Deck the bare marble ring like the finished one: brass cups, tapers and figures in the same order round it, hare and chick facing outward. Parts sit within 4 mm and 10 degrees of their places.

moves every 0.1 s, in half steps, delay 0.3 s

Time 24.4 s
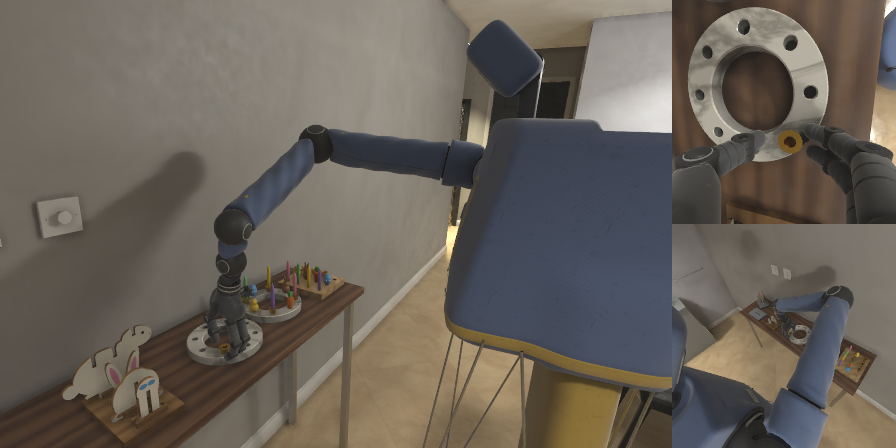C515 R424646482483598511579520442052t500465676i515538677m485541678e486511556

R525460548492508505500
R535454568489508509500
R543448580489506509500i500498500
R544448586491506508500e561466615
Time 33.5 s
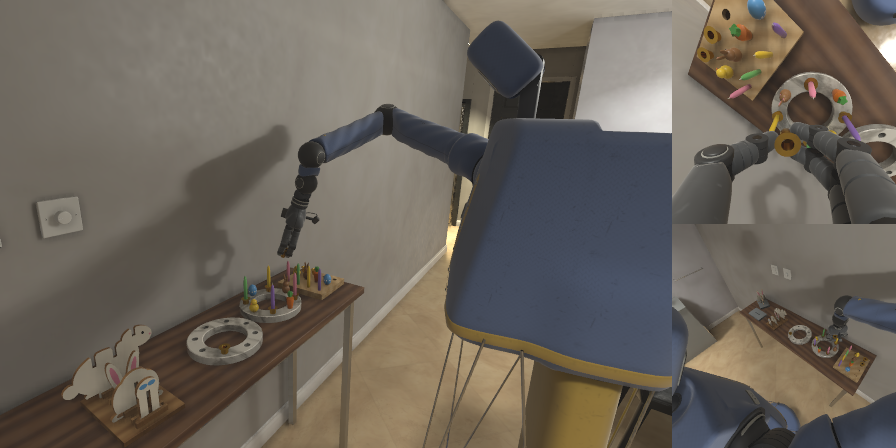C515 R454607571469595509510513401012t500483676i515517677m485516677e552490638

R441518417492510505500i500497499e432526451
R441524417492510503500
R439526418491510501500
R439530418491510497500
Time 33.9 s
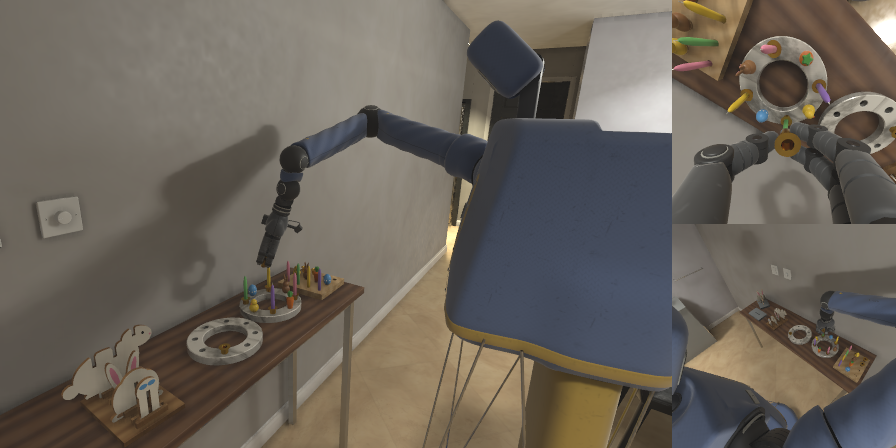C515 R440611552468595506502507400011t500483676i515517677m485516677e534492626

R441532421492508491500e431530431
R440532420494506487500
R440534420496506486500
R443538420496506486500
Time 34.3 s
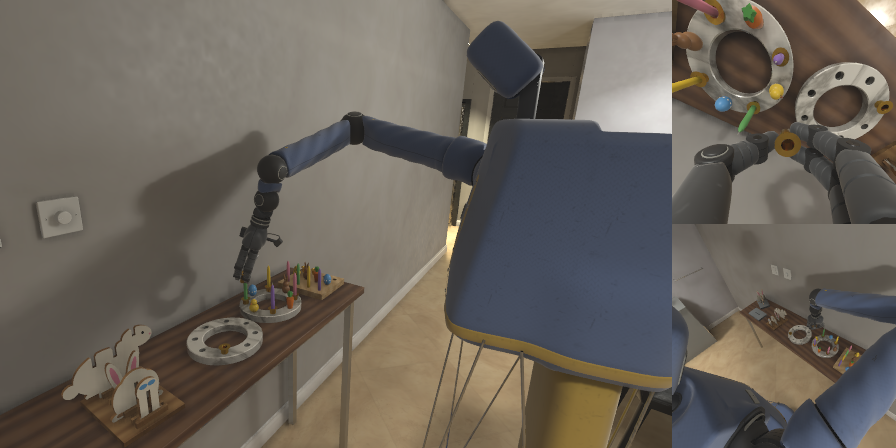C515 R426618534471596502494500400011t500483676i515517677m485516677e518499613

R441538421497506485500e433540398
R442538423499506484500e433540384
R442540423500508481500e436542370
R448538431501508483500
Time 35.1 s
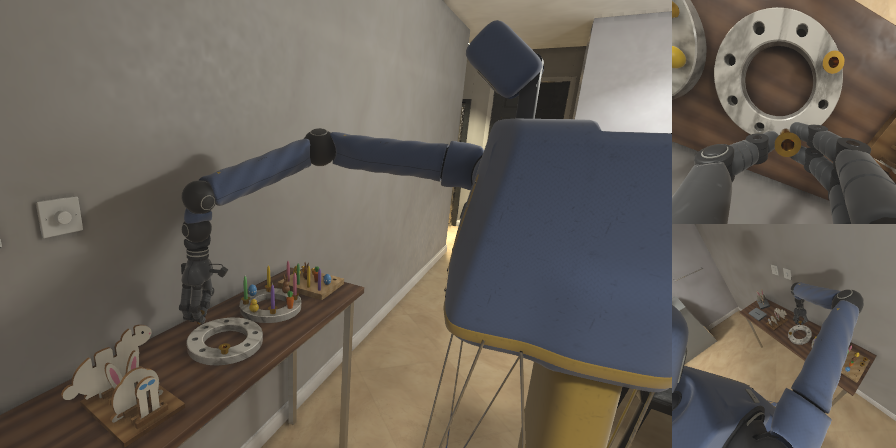C515 R400636501497600499483499401011t500483676i515517677m485516677e488514565

R502506499500500500500
hold
R502498496501500502500
hold
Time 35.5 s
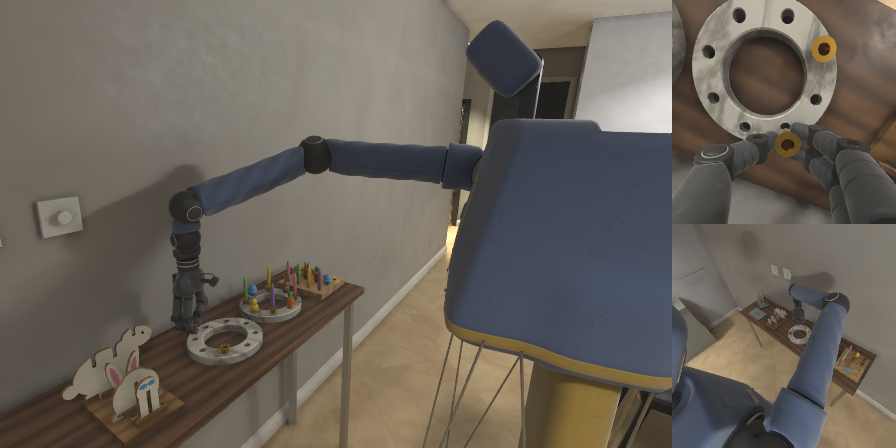C515 R398641498500600500481500402011t500483676i515517677m485516677e485520555

R502496499
R503502501497500502500
R505512504491500504500
R505516504489500505500
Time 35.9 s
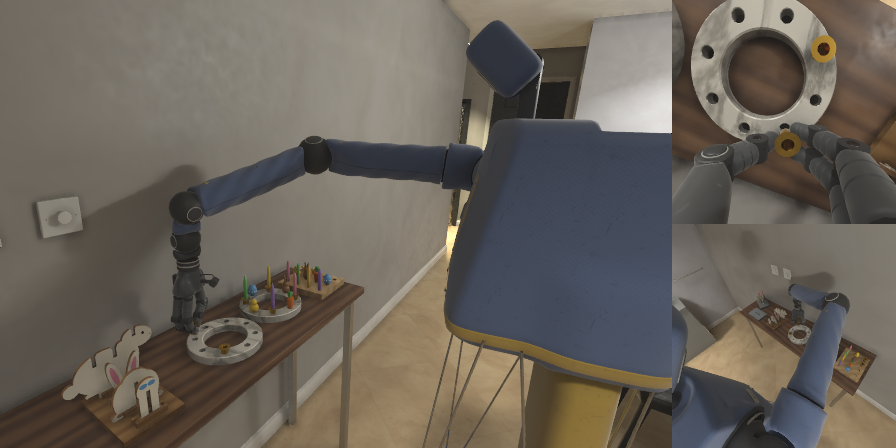C515 R398641498500600500481500402011t500483676i515517677m485516677e485520555

R502516503
R503514498
R501510497
R501506497
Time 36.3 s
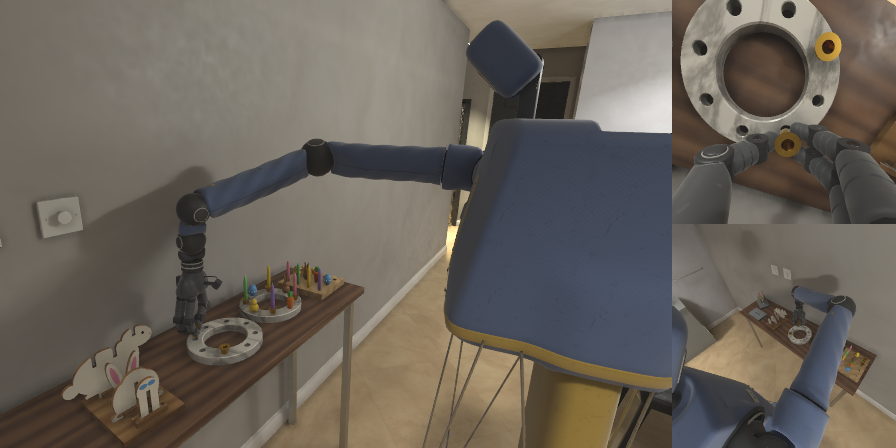C515 R399644499497600494481494402011t500483676i515517677m485516677e487522561

hold
hold
R502498499
hold
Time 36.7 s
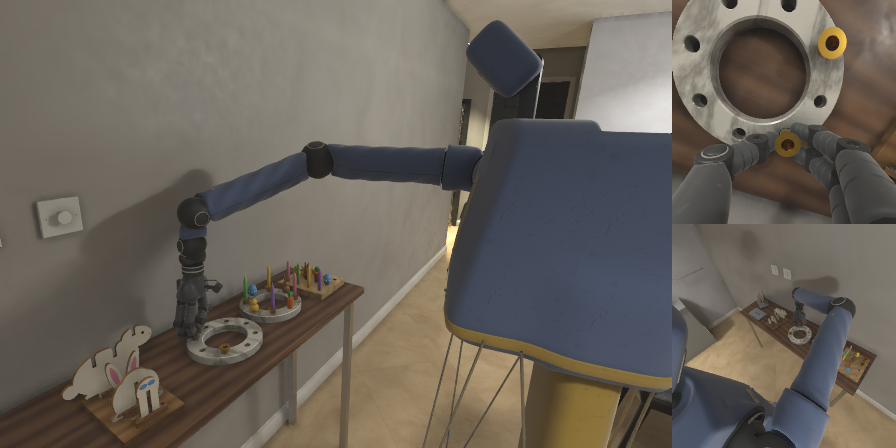C515 R399647499497600494481494402011t500483676i515517677m485516677e487525562

hold
hold
R503498498
hold
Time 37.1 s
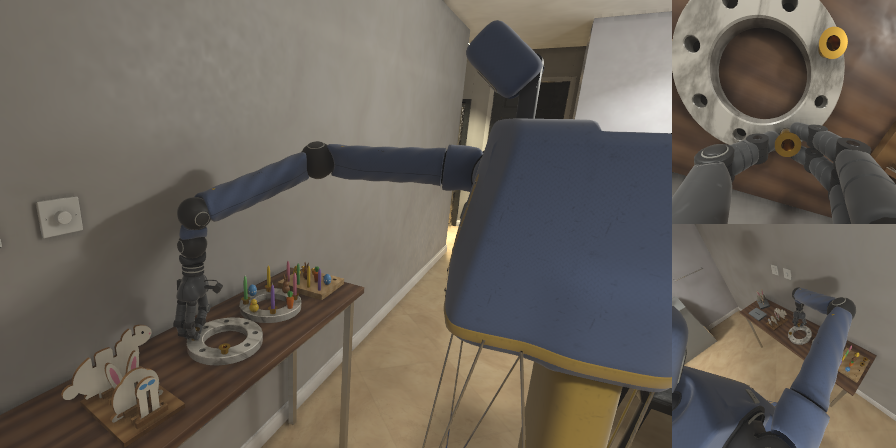C515 R399647499497600494481494402011t500483676i515517677m485516677e487525562

hold
R502498499
hold
hold
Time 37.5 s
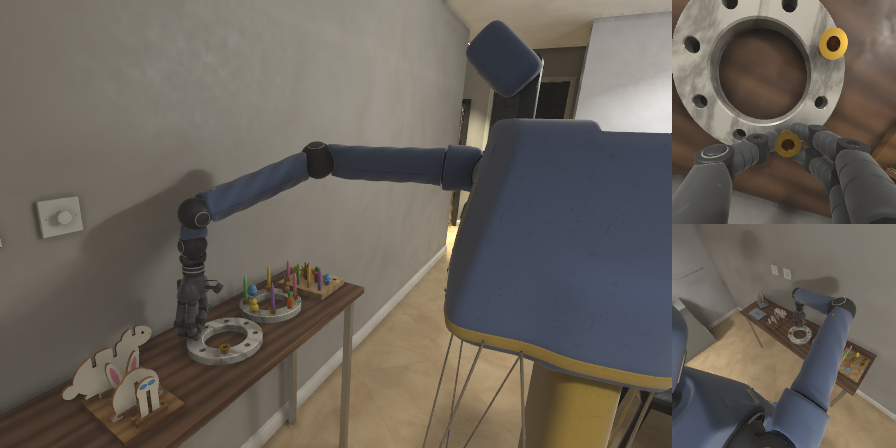C515 R399647499497600494481494402011t500483676i515517677m485516677e487525562

R502502499
R502504499
R503504498
Ri500496499m500498500
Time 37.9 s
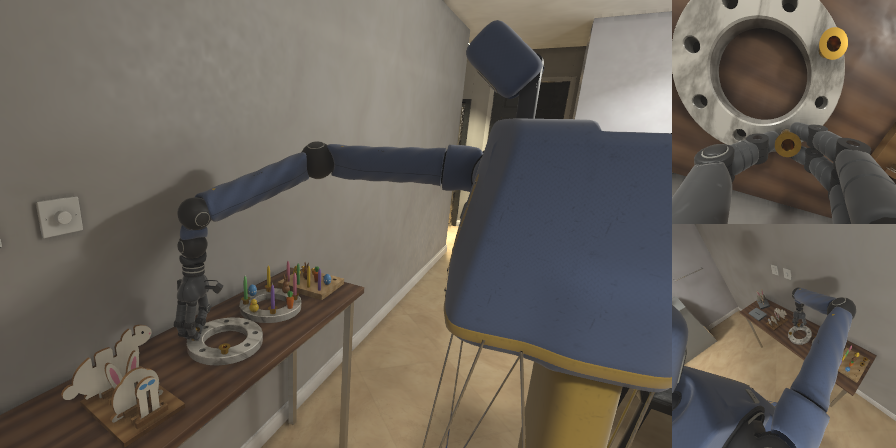C515 R399647499497600494481494402011t500483676i515517677m485516677e487525562

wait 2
Rt500501500i500498500m500499500
Rt500501500i500501500m500500499
Rt500498500i500502500m500502500
Rt500497500i500503500m500503500
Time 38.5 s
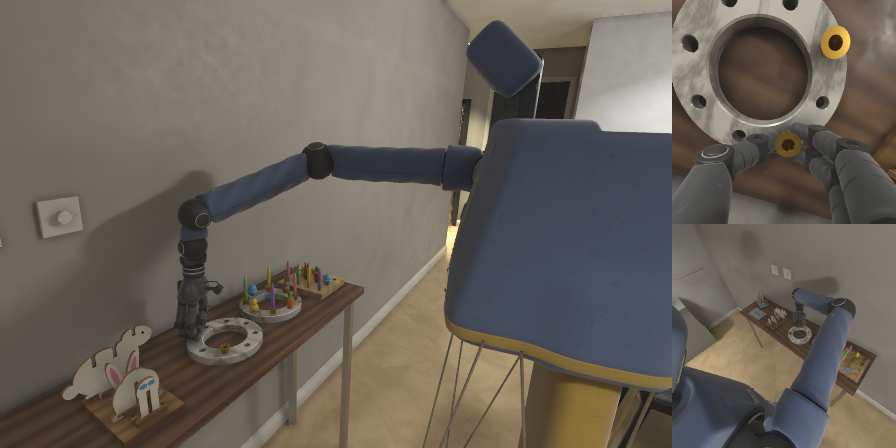C515 R399648499497600494481494402010t500483675i515517678m485516678e487525562

R502500499t500495500i500504500m500504500
Rt500489501i500508500m500509500
Rt500482502i500511500m500512500
Rt500480502
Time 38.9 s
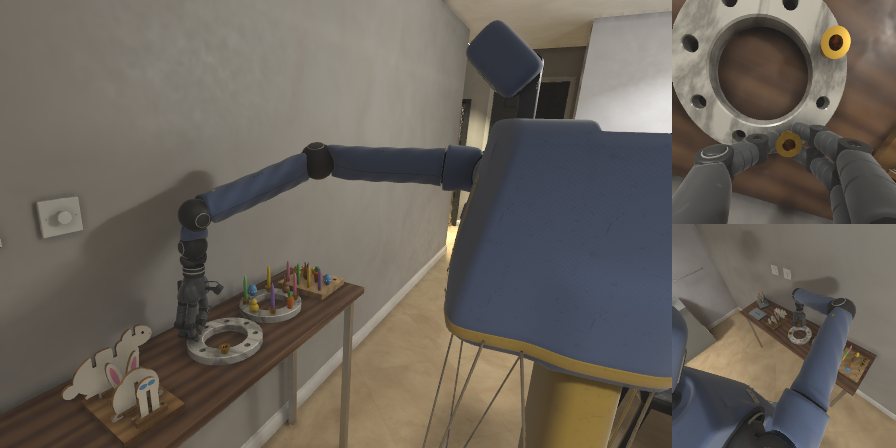C515 R399648499497600494481494402013t500483675i515519678m485518678e487525562

Rt500482502i500506500
Rt500485501
R502492499t500489501
R502476499t500491502
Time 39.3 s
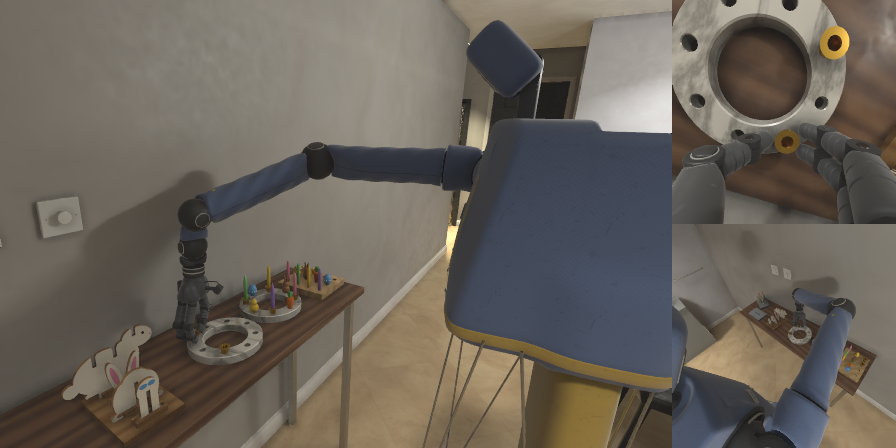C515 R399647499497600494481494402035t500472675i515529678m485529678e487525562

R503462501t500502501
R506460506498504501500t500508500
R514456517501508504500t500509499e512472533
R525448538503512508500
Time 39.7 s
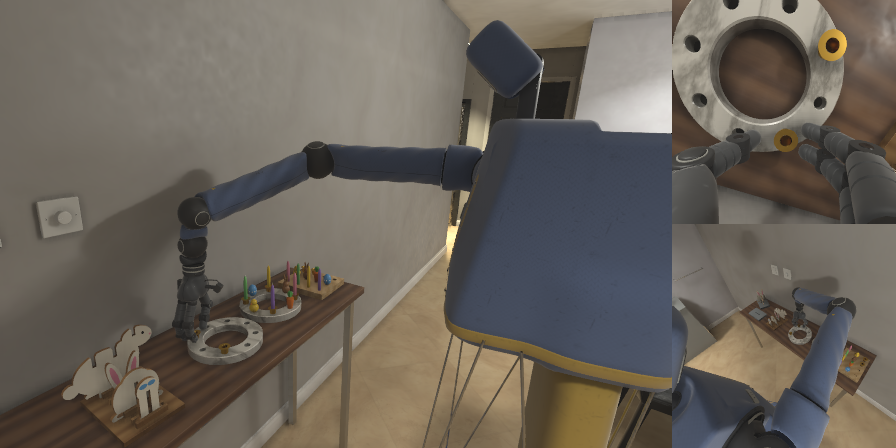C515 R399646499497600494481494402051t500458677i515531678m485531678e487524562

R534440556502516511500t500503500
R539436567502516513500
R543436570501514516500
R544436571502516518500e559462598
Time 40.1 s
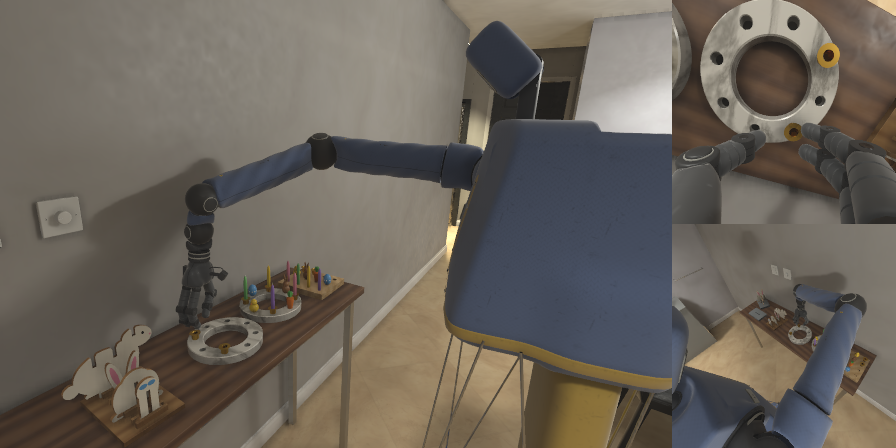C515 R402636504493600495476494403043t500466676i515531678m485531678e490517571

R545442573503520519500e563464593
R546448578503522519500e565474589
R548456581501524516500e569484587
R548462584499526513500e569486579
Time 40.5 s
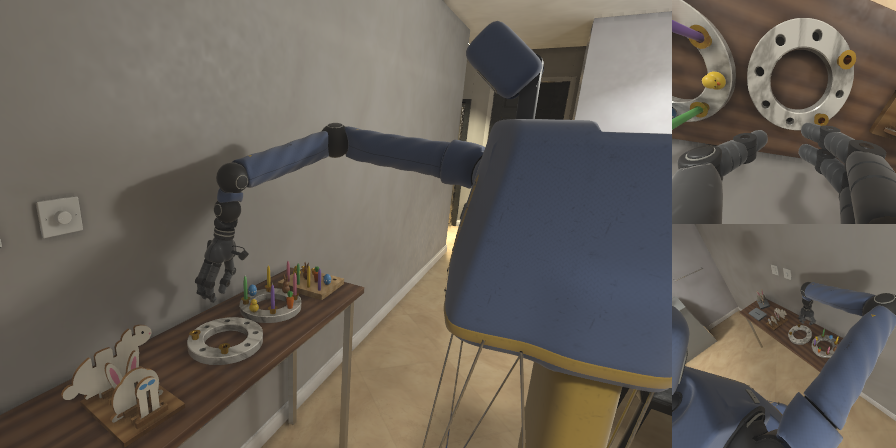C515 R411622520480598498465491407042t500467677i515531678m485531678e503508594

R550474587497528507500
R551482589497530502500
R551490589496530498500
R551496589496530498500e558504553
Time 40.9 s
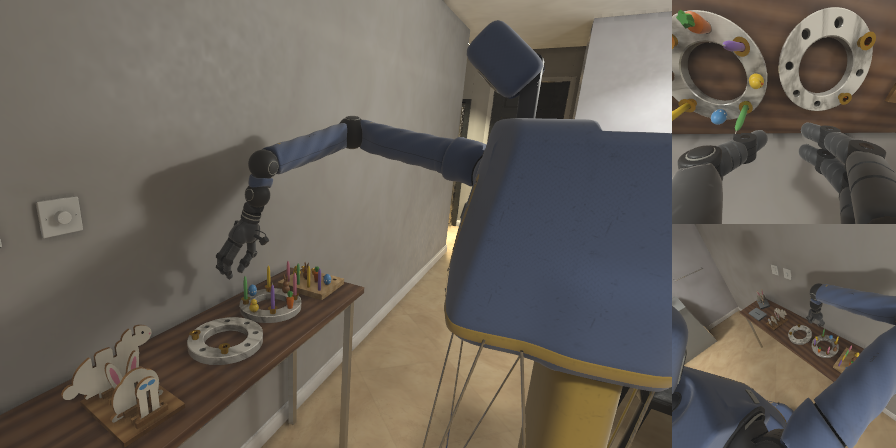C515 R421612539467594503449485415042t500467677i515531678m485531678e518502614

R551500589497530499500e564502554
R549502590496530501500e566510553
R551506589494528499500e566516550
R549506590496526498500e567516547
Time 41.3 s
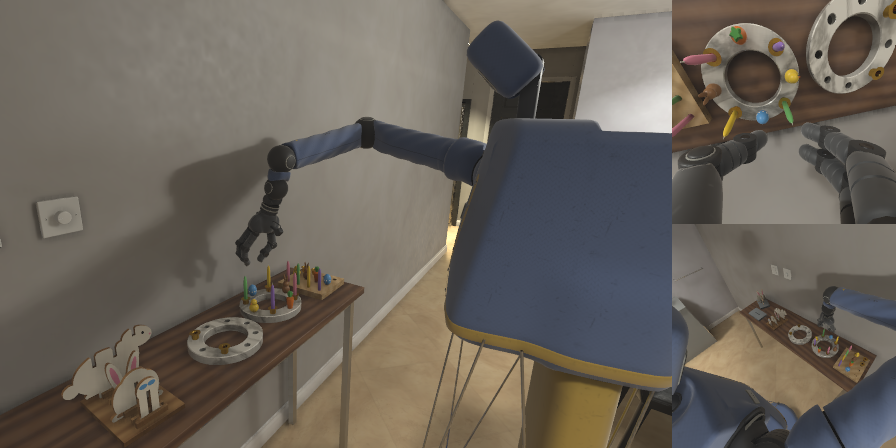C515 R432610560467594508431482429042t500467677i515531678m485531678e533503628

R550506591497524495500e562514540
R549506590493524490500e560514537
R548508588491522487500e558514534
R549510590492518484500e549492523
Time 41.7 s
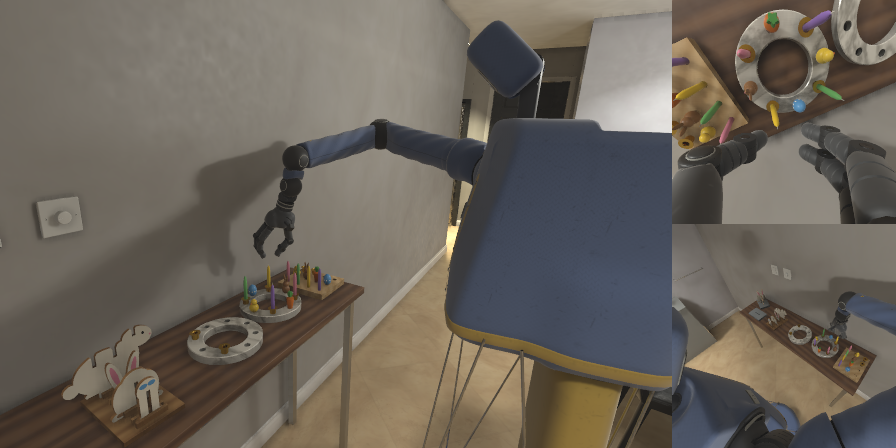C515 R443611581469595511418479447042t500467677i515531678m485531678e548505639

R549510590492516484500e545480518
R549508590492516484500e546492520
R549510590492516484500e535490513
R547514591492516484500e526482507
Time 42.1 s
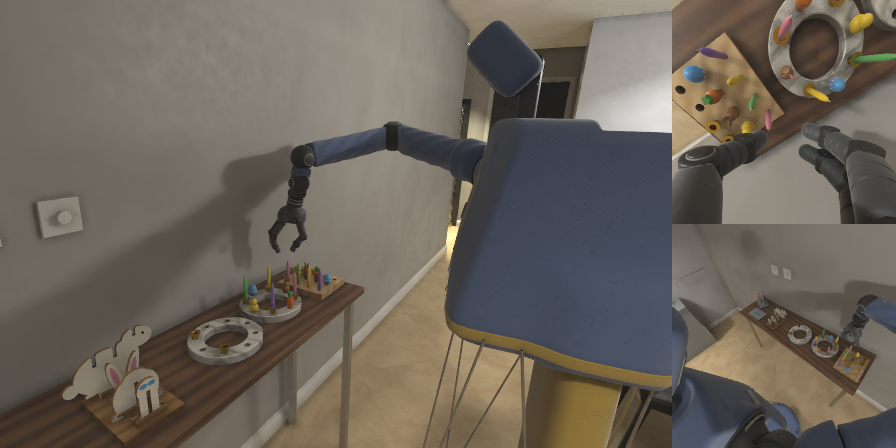C515 R455614604482598508408486464042t500467677i515531678m485531678e564504648

R540512579492518484500e515494505
R532514560493518486500e505510504
R522516538496514491500
R510520515
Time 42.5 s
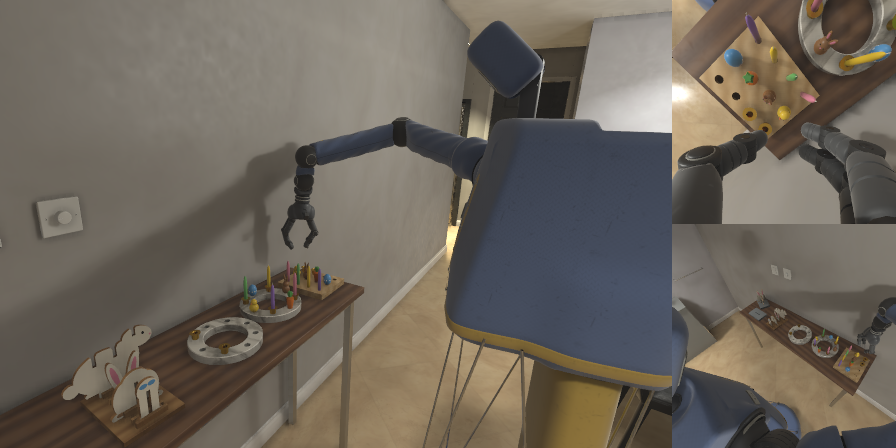C515 R465617622493600503404494474042t500467677i515531678m485531678e571501650

R503516501
R501506497
hold
hold
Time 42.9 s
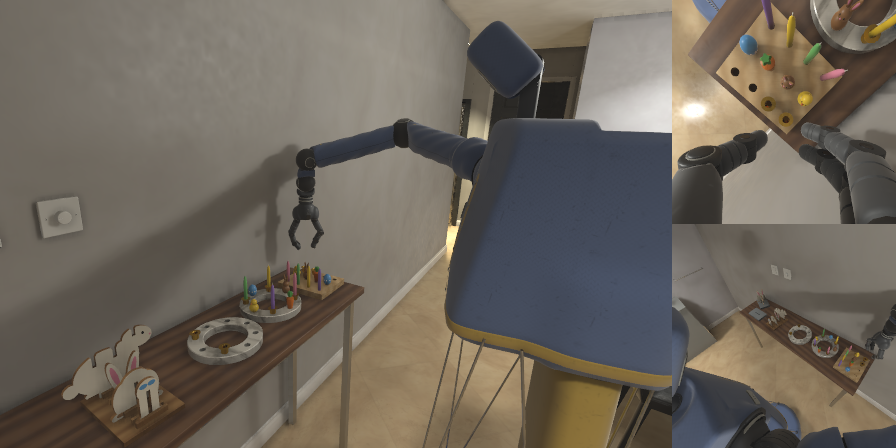C515 R470622632500600499401500484042t500467677i515531678m485531678e572503651

hold
hold
hold
R499496496
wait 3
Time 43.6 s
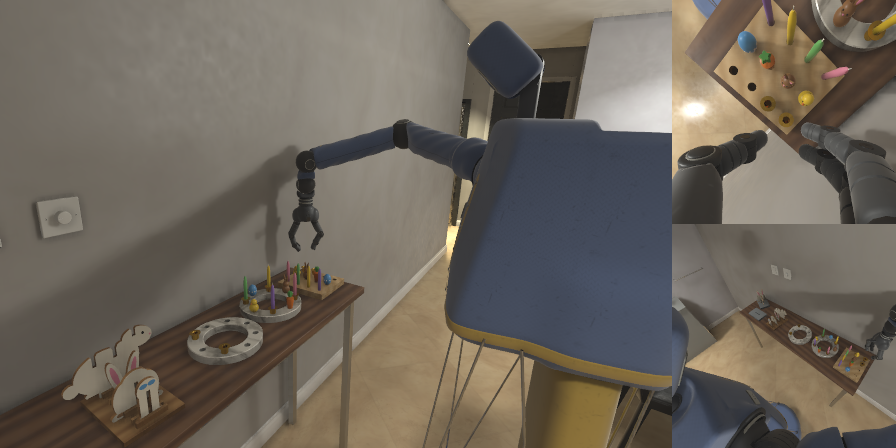C515 R470623632500600500401500484042t500467677i515531678m485531678e572504651

R502516496t500501500i500499500
R503536493t500504499i500497499m500498500
R501558494t500503500i500497500
R499572496i500499500m500499500e482536498
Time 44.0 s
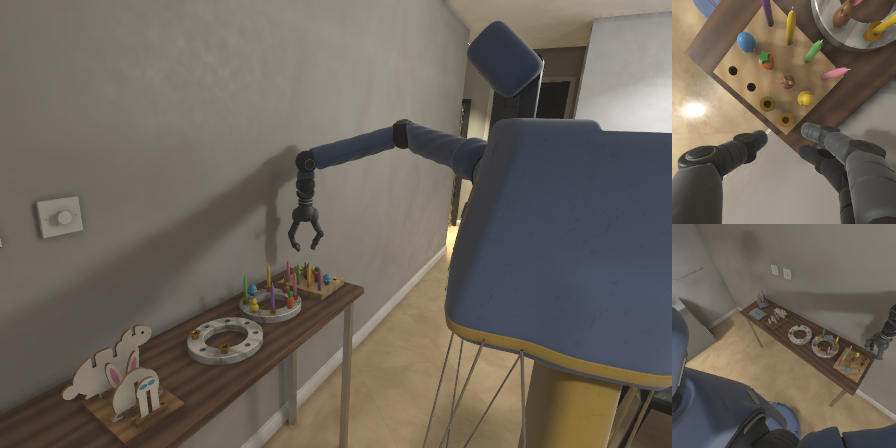C515 R470623632500600500401500484042t500467677i515531678m485531678e572504651

R501572497t500504499i500497500m500497500e484534498
R502558499t500501500i500500501m500500501
R503540498t500503500i500498500m500498500
R502528496t500500501
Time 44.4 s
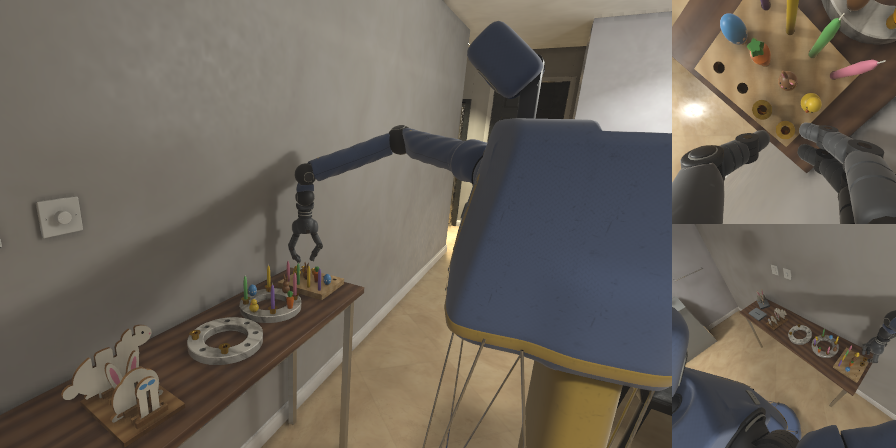C515 R470638631500600500401500484037t500470676i515529678m485529678e569510651

R501510497t500502499i500497499m500497499
Rt500499500i500499500m500499500
R502496496
hold
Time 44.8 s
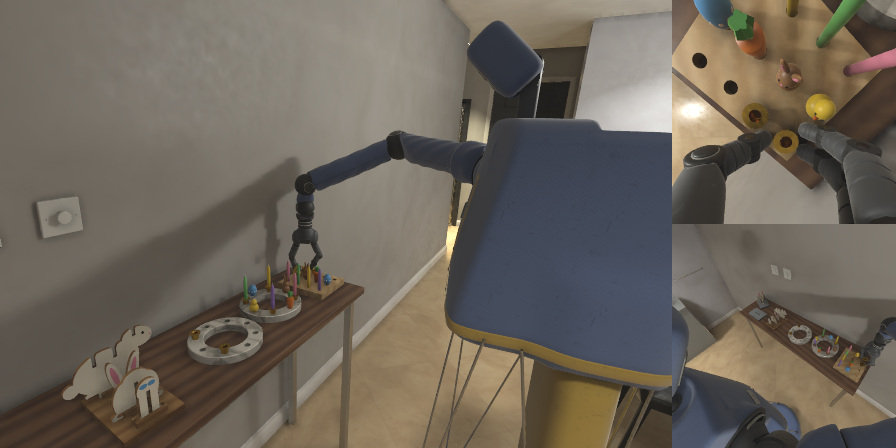C515 R470647631500600500401500484033t500472677i515528678m485528678e567515650

Rt500503500i500496500m500497500
Rt500504500i500495500m500496500
Rt500504500i500495500m500496500
Rt500504500i500495500m500496500
